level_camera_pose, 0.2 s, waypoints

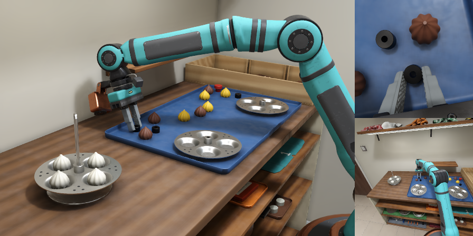R -121 471 1165, 30 93 -19, -53 0 -85, 25. Camera 492, 1 35 94, 100 -3 0
R470618541530593481447500415025

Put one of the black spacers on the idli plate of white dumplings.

R470613541531593481447500415015
